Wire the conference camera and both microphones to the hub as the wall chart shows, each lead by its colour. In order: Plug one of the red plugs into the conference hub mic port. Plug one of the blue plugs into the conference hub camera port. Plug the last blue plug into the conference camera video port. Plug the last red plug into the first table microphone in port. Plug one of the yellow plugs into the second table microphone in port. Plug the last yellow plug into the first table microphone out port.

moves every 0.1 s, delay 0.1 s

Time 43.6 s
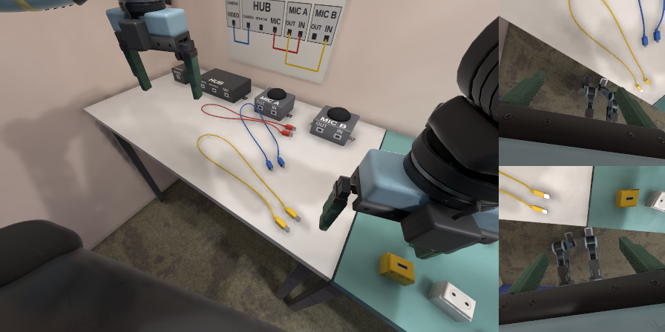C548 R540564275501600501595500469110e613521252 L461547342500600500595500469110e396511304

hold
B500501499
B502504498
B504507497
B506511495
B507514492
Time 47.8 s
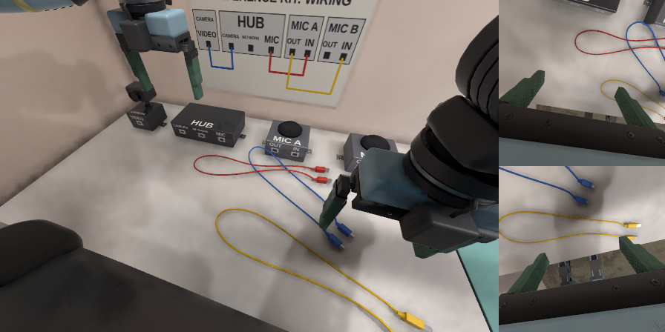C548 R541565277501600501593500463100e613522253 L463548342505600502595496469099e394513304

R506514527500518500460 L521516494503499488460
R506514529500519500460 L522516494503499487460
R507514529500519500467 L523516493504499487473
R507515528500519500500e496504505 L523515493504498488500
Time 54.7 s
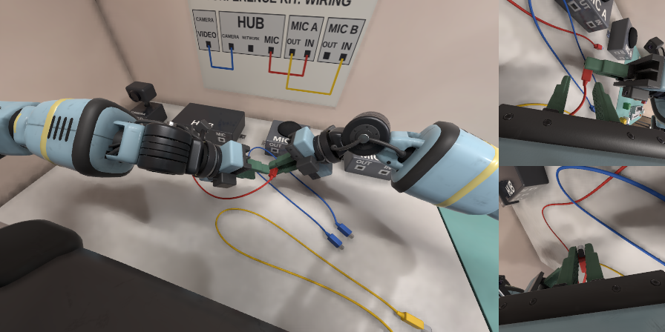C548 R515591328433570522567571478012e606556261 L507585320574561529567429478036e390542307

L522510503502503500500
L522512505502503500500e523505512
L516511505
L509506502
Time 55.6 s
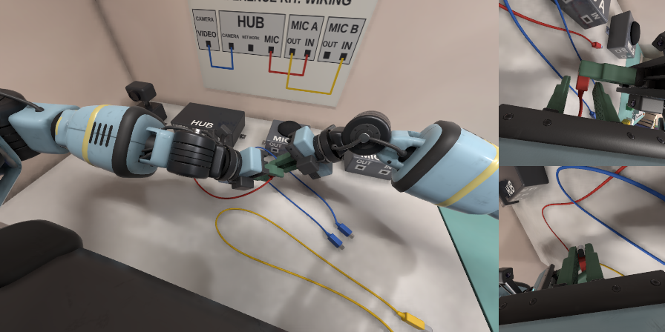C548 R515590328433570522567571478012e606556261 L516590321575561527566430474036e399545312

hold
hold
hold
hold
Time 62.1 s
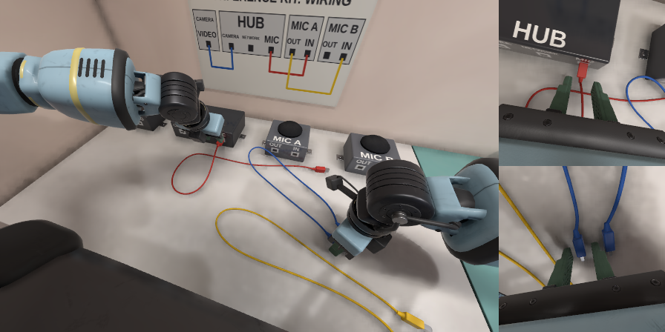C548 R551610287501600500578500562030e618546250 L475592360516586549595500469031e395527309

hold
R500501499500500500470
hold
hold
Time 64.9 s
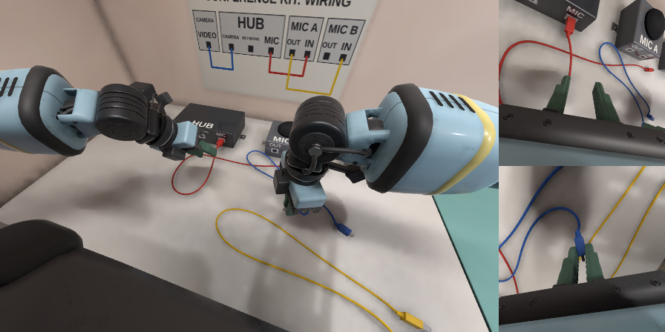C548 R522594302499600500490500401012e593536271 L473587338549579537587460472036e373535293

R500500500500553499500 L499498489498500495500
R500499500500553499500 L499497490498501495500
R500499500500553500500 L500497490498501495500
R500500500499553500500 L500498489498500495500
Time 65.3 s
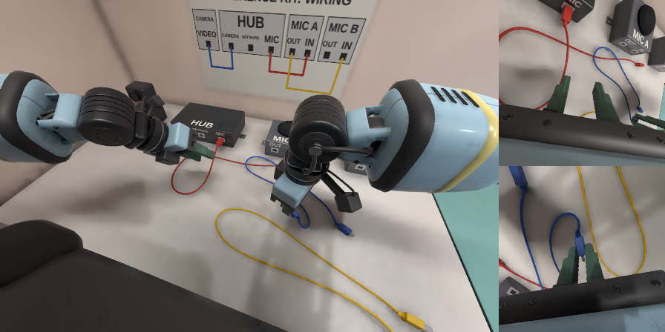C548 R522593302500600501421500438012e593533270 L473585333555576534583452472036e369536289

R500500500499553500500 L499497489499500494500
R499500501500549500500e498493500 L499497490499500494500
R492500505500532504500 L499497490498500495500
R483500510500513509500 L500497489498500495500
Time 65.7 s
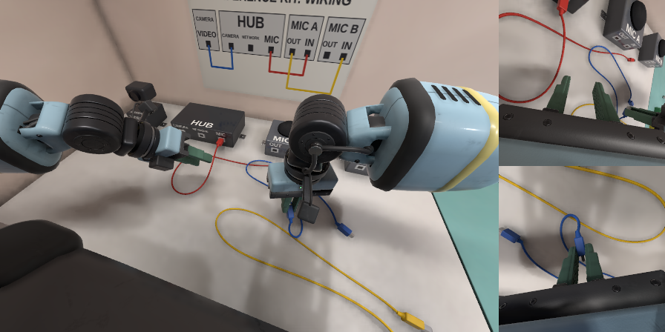C548 R521594302499600501400499508012e593531271 L472584329561572533579445474036e366538284

R477499515501505513500 L500497490498500495500
R473499517503504516500 L499497490498500495500
R471498518503504516500 L499497489498500494500
R472498519503504516500 L499497489498501494500
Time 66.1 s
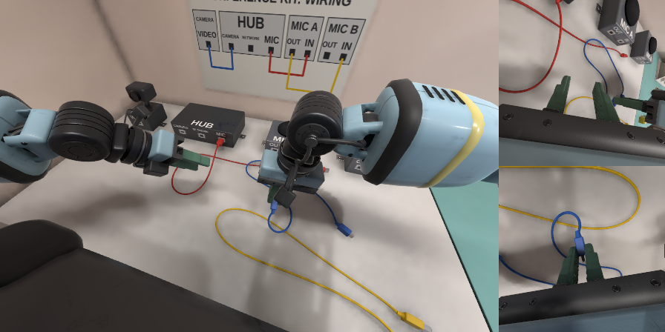C548 R511593309479598504404478517012e591538272 L472583324566568531575438476036e362540279

R472498519503504516500 L499497490498501495500
R472498518504505516500 L500497490499500495500
R472497518504505516500 L501498491499500495500
R472497518504504516500 L501500492498500496500
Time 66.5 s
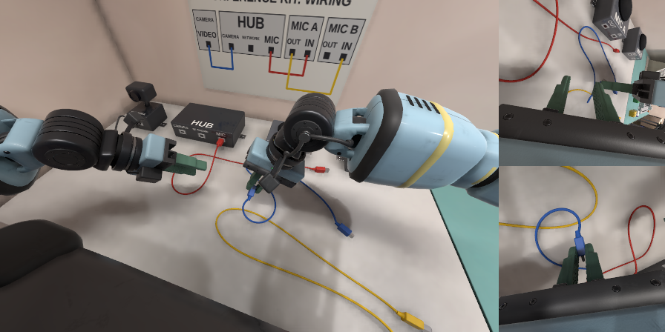C548 R499592317457590511413456521012e589545273 L472581319572563529569432477036e360542275

R473497519505504516500 L505504497
R474497519505504516500 L509507501500500499500
R477497516504504514500 L510508504
R481498513503503511500e494510501 L508507503
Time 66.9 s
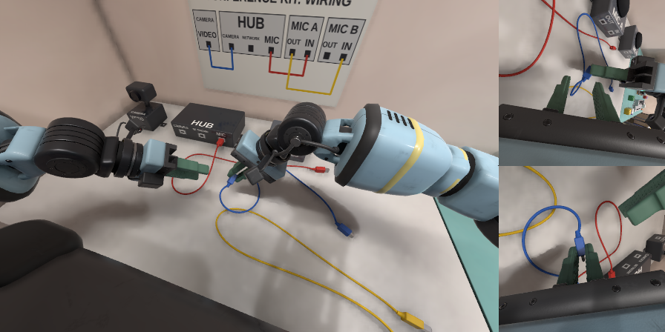C548 R487591325438576519427435522012e586553273 L474583318574561528567429478036e361542278

R489498508502502507500e497504501 L504504501
Re500502500
hold
hold
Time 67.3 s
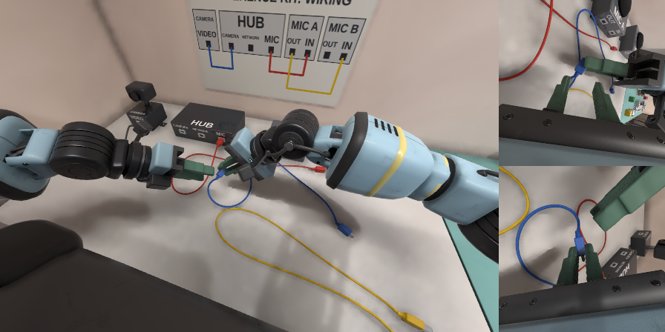C548 R483590328433570523433429522012e585554274 L476585319574561528567429478036e362542279

hold
hold
R499500499
R499500498
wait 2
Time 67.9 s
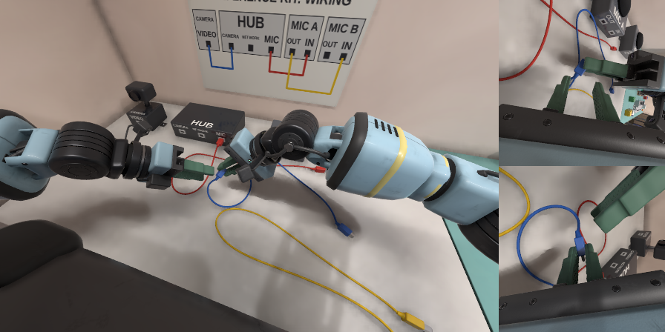C548 R483590327433570523433429522012e585554274 L476585319574561528567429477036e362542279

hold
L501502502503503500500
L502505504506507499500
L503507504508509498500
L504507504509510498500
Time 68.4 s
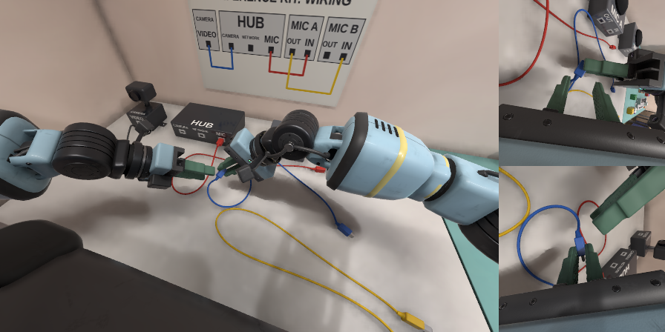C548 R483590327433570523433429522012e585554274 L476586320576559527564430469036e362542279

L504507503510511498500
L504507503510511497500e502499504
L505507503508510496500
L507506505507509496500
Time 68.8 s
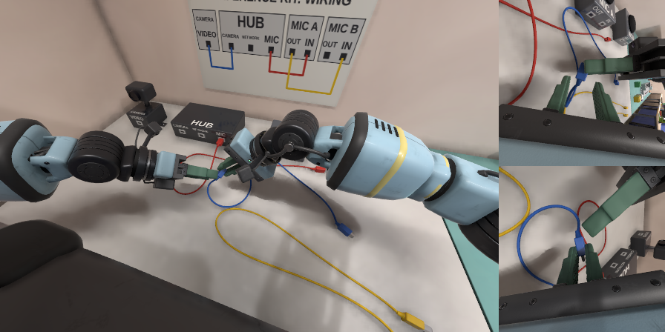C548 R483590327433570523433429522012e585554274 L478589321583552522555434449036e363542281

R500500500 L510508504505505497500
L511507503502502499500
L507504501
L502501501
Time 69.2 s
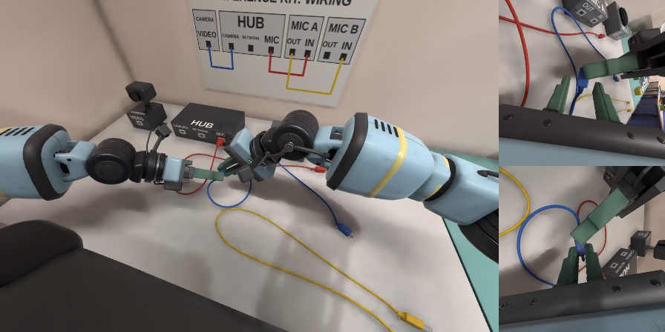C548 R483591327433570523433429522012e585554274 L482592323586548519549435442036e367543286

hold
L500500500
L500500500500500500464
hold
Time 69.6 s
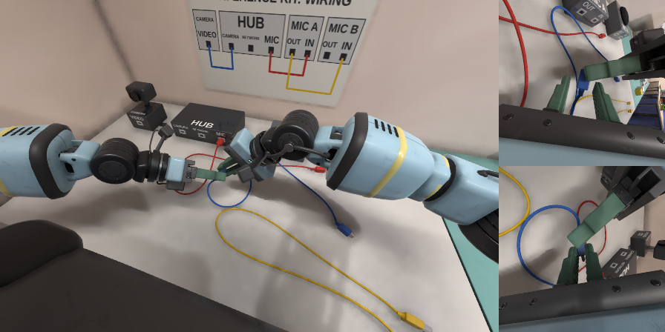C548 R483590327433570523433429522012e585554274 L483592323586548519549435442032e367543286

hold
hold
R500500500500500500518 L500500500
hold
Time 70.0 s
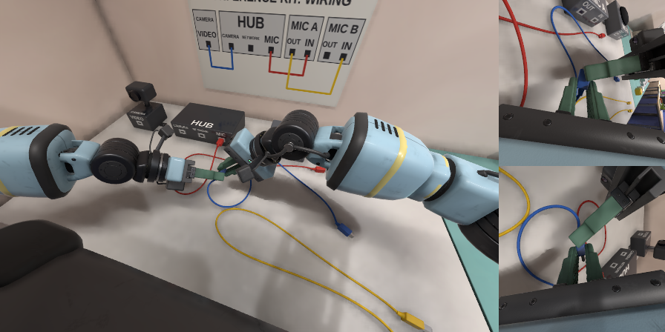C548 R483590327433570523433429522019e585554274 L483592323586548519549435442016e367543286

hold
hold
R502498500
R509491497
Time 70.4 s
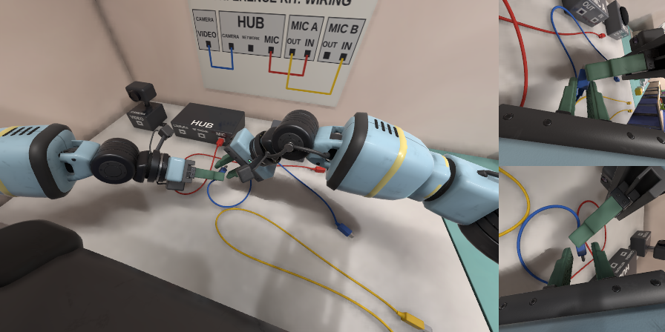C548 R483590327433570523433429522030e586554274 L483592323586548519549435442016e367543286

R517482494 L499500501501500501500
R522479492500497499500 L493500508502498504500
R522482491500493498500 L485501517503496507500
R517490491499488498500 L479502523504495510500
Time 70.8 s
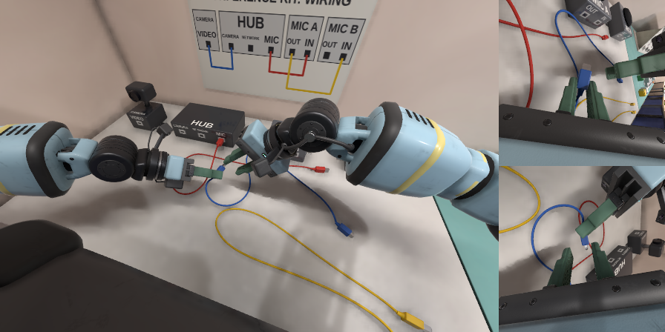C548 R492582324433571520431430519030e593551271 L479592327582552523554439442016e366542285

R511497492499484497500 L476503526504494512500
R510500493500482496500 L475502527504494513500
R510501492500481496500 L474502528504493513500
R510501492500481497500 L474502527503493514500e501493502
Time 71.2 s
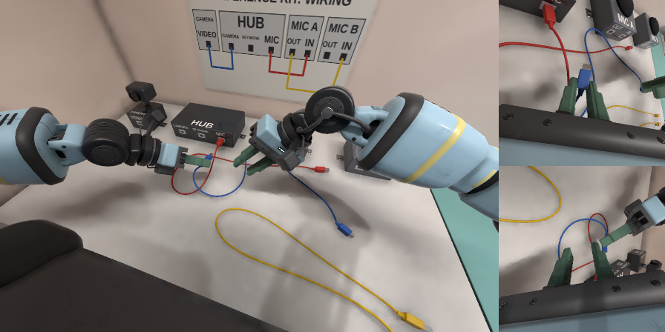C548 R497582320434575502425434501030e592551271 L469594338569564533569455444016e365541283

R510501492500481497500 L474501527502493514500e503493505
R511501493501481496500 L475502527502492514500e504494507
R512502493501481496500 L474503526501492514500e506495507
R511500493501481496500 L474500526501492514500e507492508
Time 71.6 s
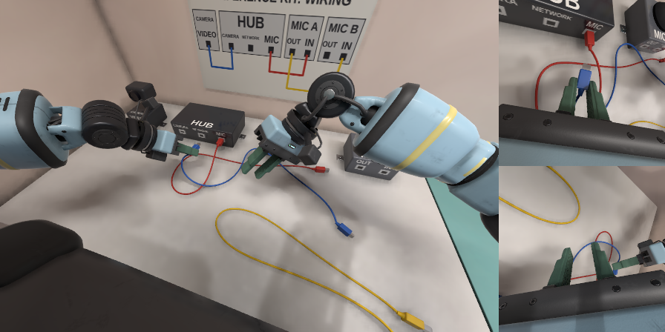C548 R501582317440578483425438478030e589551272 L458594350550576542583472452016e367538286

R511501493501482496500 L473502526500491514500
R512501493502482496500 L472509526499491514500
R512501494502482497500 L473515527499491514500
R510501495501484497500 L476519525499492513500
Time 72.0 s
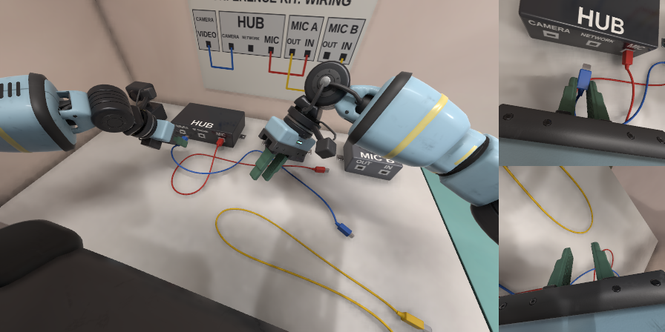C548 R506582314451582470431442456030e586549274 L446598362527584547593490464016e371536291

R508501495501486498500 L480520520499493511500
R505500497501492499500 L488513511499496506500
hold
hold
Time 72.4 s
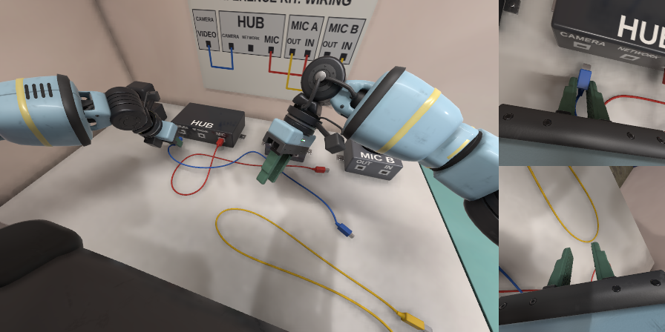C548 R509582312456583465436444447030e584548275 L440604368515587547595500470016e374536294

hold
L500500500
hold
R502501499500497499500 L499500502
R505502497501492498500 L497500505
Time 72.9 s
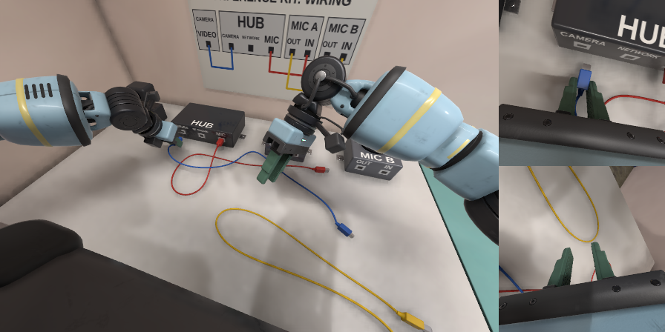C548 R509583312457583464437444446030e584548275 L440604368515587547595500470016e374536294

R508502496502487498500 L496501508501500500500
R511502495503483498500 L495501509
R512503494503481498500 L497500509
R512503494503481498500 L500499508e505496503
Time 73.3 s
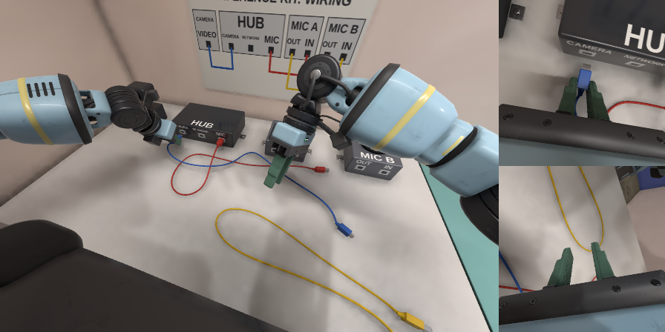C548 R514584310469586459450448430030e582547276 L439604372515587548595500470016e375537295

R512503495503482498500e498490501 L502500507
R512503495503482498500e499485501 L502500507
R512502495503481498500e498484501 L502501507
R512502495503481498500e500484499 L502500509
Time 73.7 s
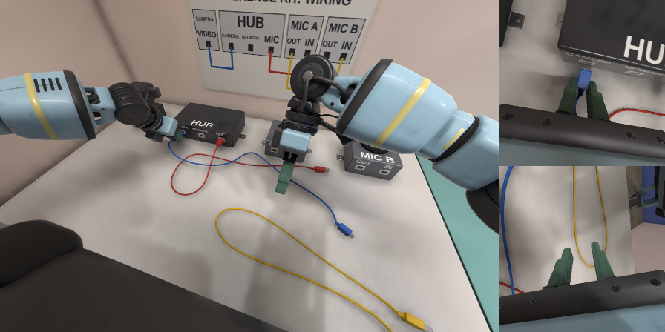C548 R519585308484588456470453417030e581542276 L440604375515587548595500470016e377535297

R512503496504483499500e501490500 L503499511
R510503497503485500500e501493500 L504500513
R507502499502490500500e502493499 L504500513
R503501501e500494500
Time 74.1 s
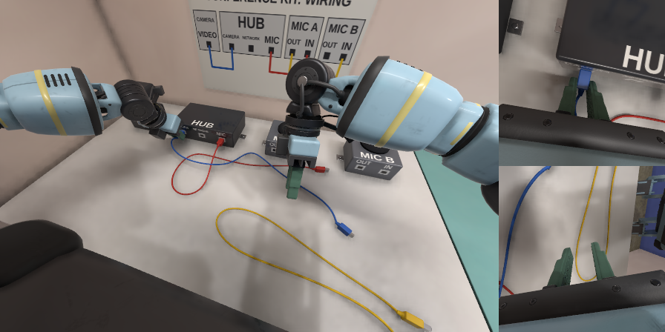C548 R523585307494590458489457410030e582538276 L440604378515587546595500470016e380535300

R501501502500499500500
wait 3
L503500510
R501502503
R501502504
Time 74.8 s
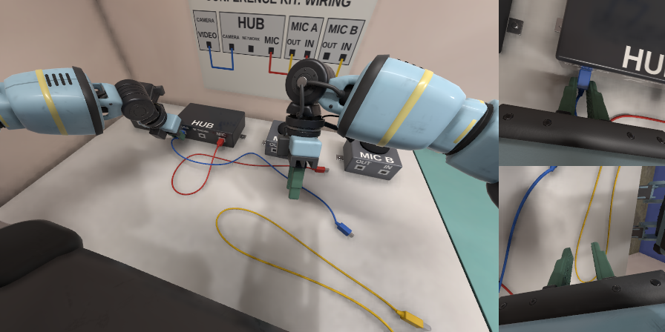C548 R523586307495591458490458410030e582537277 L440604378515588546595500470016e380535300

hold
hold
L501500504
L500500500
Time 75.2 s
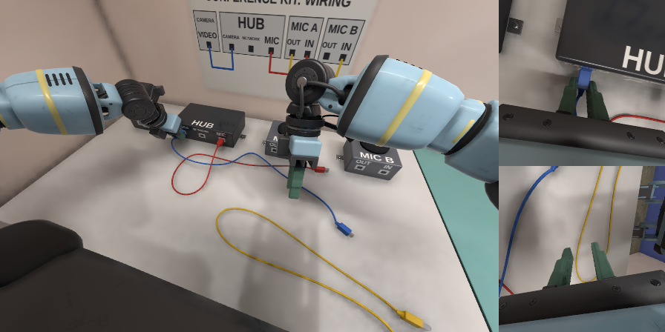C548 R523586307495591458490458410030e582537277 L440604378515587546595500470016e379535300

L500500499
hold
hold
R500500500501480509500 L500500500500501500515
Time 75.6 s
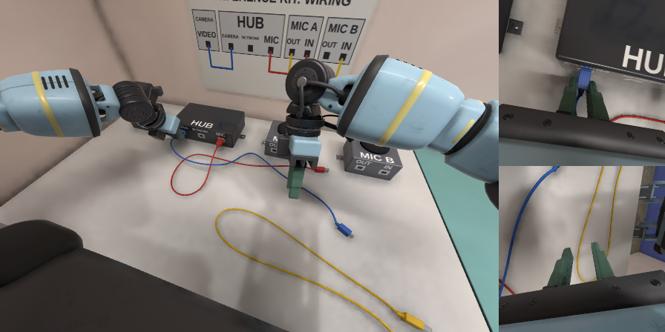C548 R523586307495590458490457410030e581537276 L440604377515587548595500470016e378535298

R500500500502460519500 L500500501
R500501500503453522500
R500501500503452522500e501500499 L500498500500500500505
R500500500503452522500 L499489495
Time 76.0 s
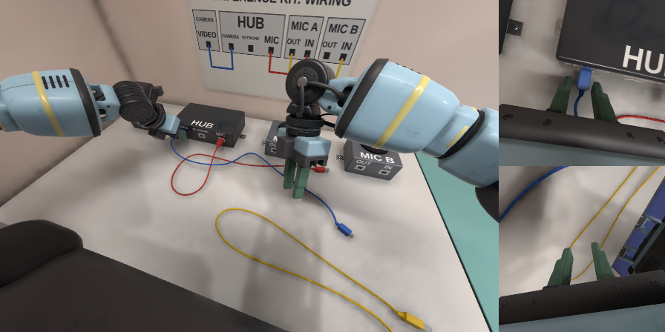C548 R523586307495590458550466420030e581540276 L440604377516587547595500469036e378535298

R500499500503452523500e499501501 L498479490
R500500500503452523500e499497501 L499474485500500498500
R500500500503452522500 L502473481499500496500
R500500500503452522500 L509480475497500491500
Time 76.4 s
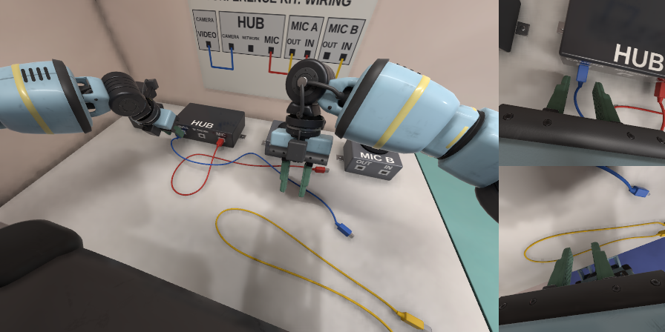C548 R523586307495591458597495476030e581540276 L440595372517586548595498469036e373534293

R502501499503455521500e503506499 L516486471495500486500
R511503496505469512500e512497496 L520489469495500484500
R521506492508483503500e526489489 L522489468495501483500
R529508489511489500500e534491485 L522489468495501483500
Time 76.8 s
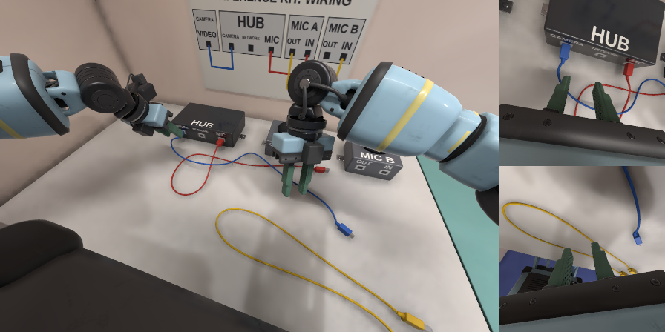C548 R526587306497592461593517531030e587540274 L447588359535584542593477470036e367536286

R534510488512490500500e538496481 L521489468494500483500
R535510488513489500500 L521489468494500483500
R535510488513488501500 L521489468495501483500
R534510487512488502500 L521489468495501483500
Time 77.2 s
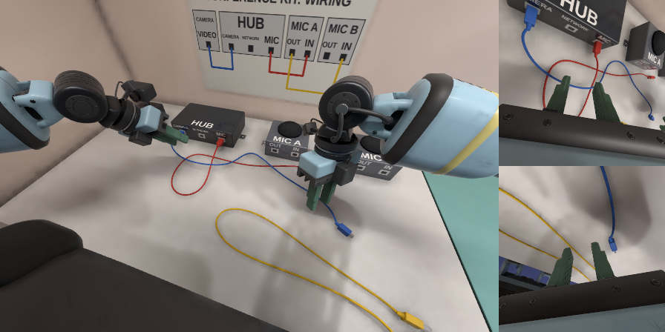C548 R541591301502598480587509549030e604540264 L455584345555576535583452473036e362539279

R533509488512488502500 L521488469495501484500
R529508489511489502500 L518490473495501486500
R524507491509491502500 L514491478496500488500
R513504495505495501500 L508495487498500493500
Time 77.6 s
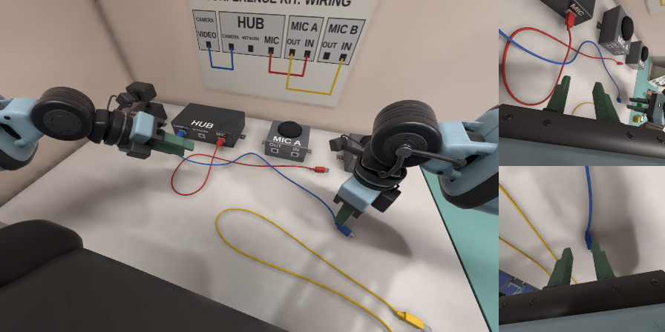C548 R555595296501600497577501564030e618542251 L463579332571564529570432476036e359541273

R504501499
hold
R500500501500500500500 L500500501
R501502499
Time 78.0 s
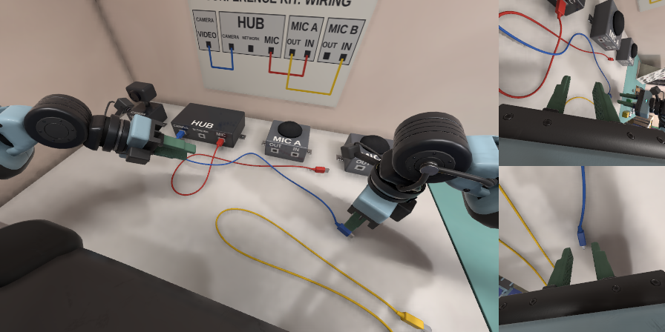C548 R557596295500600500575500566030e619542249 L465578330574561529567430477036e359542273

R503511498500501500500
R504522497499503500500
R504526496
R503525497500502501500
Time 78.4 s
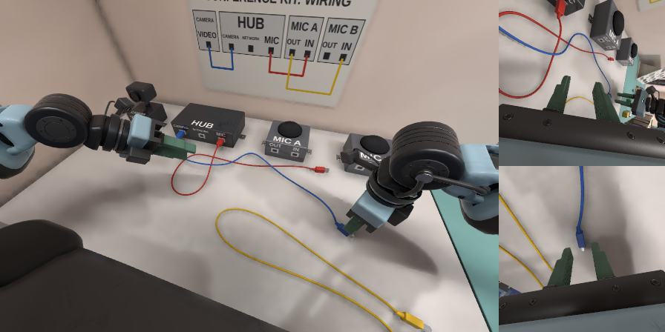C548 R558602294500600500576500565030e620546248 L465578330574561529567430477036e359542273

R501521499e501507498
R500515500
R500508500
hold
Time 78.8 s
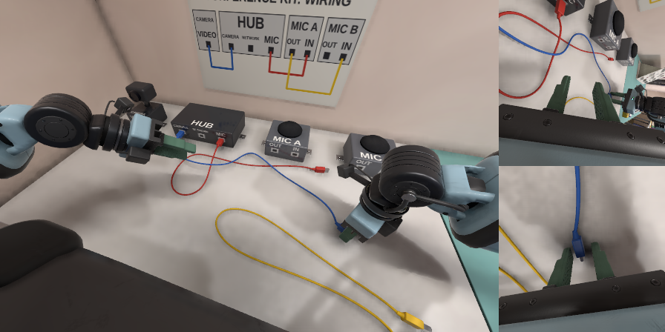C548 R559610294500600500577500564030e621549247 L465578330574561529567430477036e359542273

hold
R500502499499500500470
hold
hold
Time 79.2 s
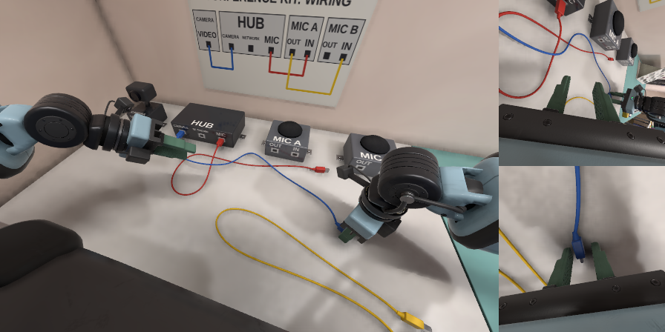C548 R559610294500600500577500564020e620549247 L465578330574561529567430477036e359542273

hold
hold
hold
hold
R496490500 L501501499
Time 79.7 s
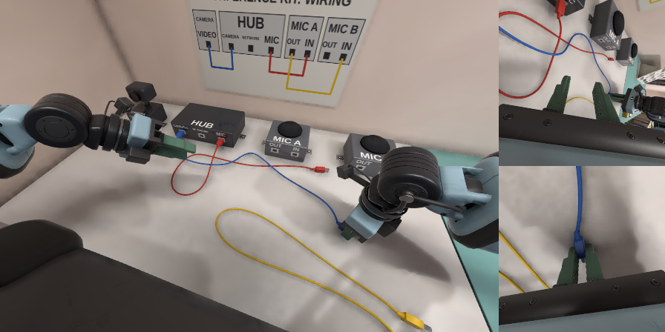C548 R559610294500600500577500564012e620549247 L465578330574561529567430477036e359542273

R492478501 L501501498
R485474505500503500500 L501501498
R476479509500506500500 L502502498
R466486514500510500500 L503502498
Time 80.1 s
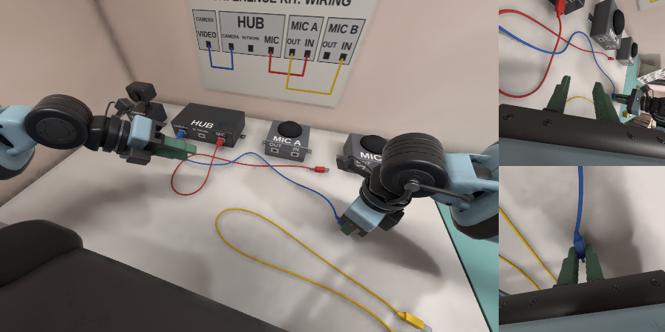C548 R554602295500600500579501561012e616545253 L465578329574561529567430477036e359542273

R459491516500513500500 L502502498
R455494517500514500500 L502502498
R455495517500513500500e462494529 L502501497
R455495517500513500500 L503501497
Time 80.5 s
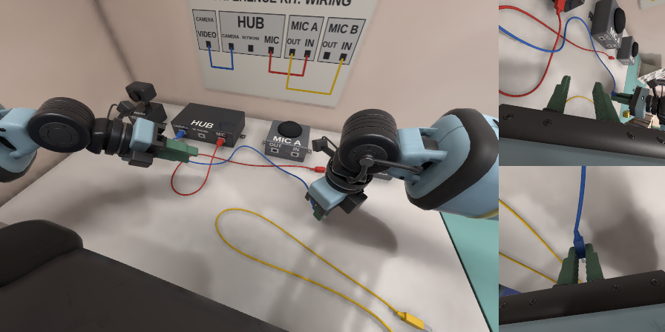C548 R536598302500600499589501545012e601543266 L467579328574561529567430477036e359542274

R455494517501514500500 L502502498
R455494517501514500500 L502502498
R456494517501513500500 L502501498
R460495516500512500500 L502501498
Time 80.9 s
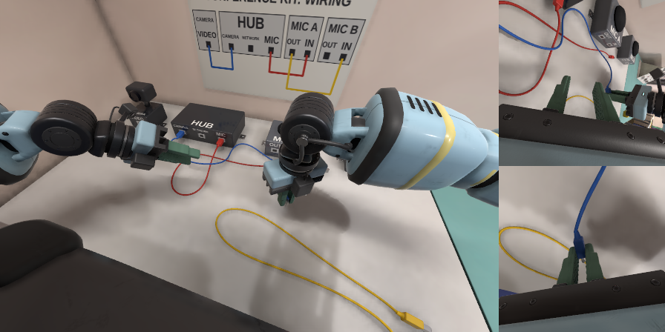C548 R516595310500600499597500526012e583542276 L468580327574561528567430477036e359542274

R466496513500514501500 L503502497
R480498507501529501500 L503502497
R494499502501544500500 L503502497
R501500500500551500500 L503502498
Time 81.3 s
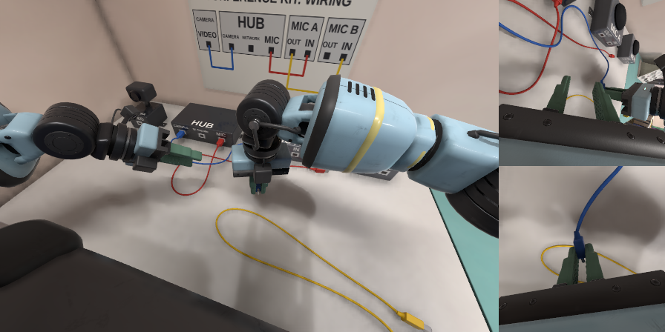C548 R504594314500600500599500490012e573541278 L469580326574561528567430477036e360542275

R501500500499552500500 L502502498
R500500500499553500500 L502501498499500499500
R499500500500553500500 L502501498
R500501500500553500500e500495500 L502502498500500500500
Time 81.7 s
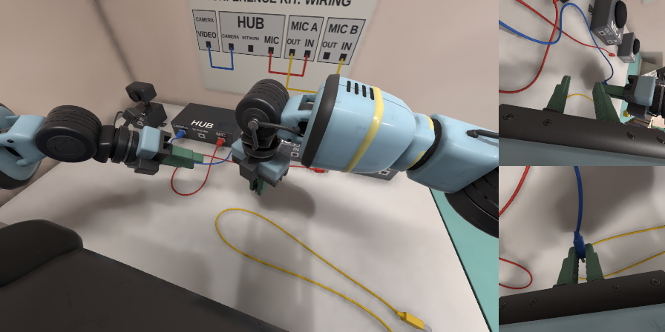C548 R504594314500600500562500422012e573541279 L470581325574561528567429478036e360542275

R501500500500553500500 L502502497
R500499500500553500500 L502501498
R500500500499553500500 L502501498
R500500500499553500500 L503502498
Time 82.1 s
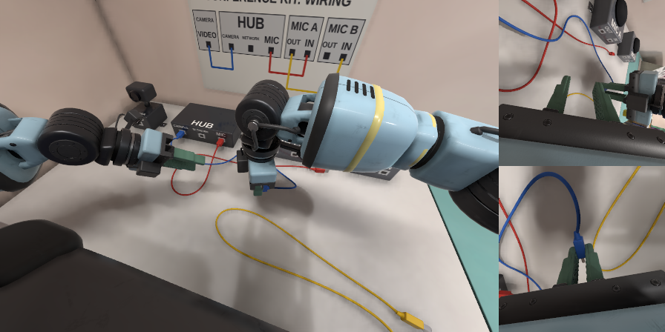C548 R504594314500600501487501401012e573540279 L471582324574561528567429477036e360542276

R500500500500553500500 L503502497
R500500500500552499500 L502502497
R501500500499553499500 L502501498
R500500500500553500500 L502501498
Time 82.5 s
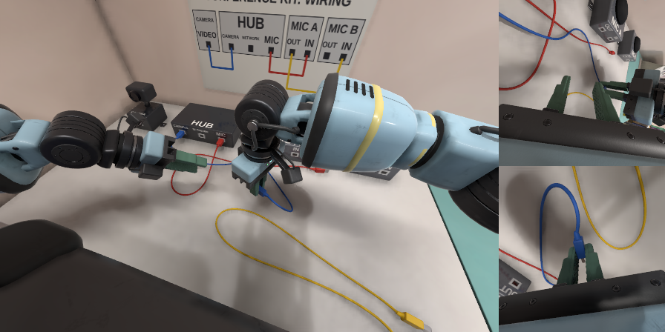C548 R504594314500600500420500440012e573539279 L472583323574561528567429477036e361542276

R499500500500550501500 L503502498
R496500502499533504500 L503502498
R491500505499515509500 L502502497
R487499507499508513500 L502501497
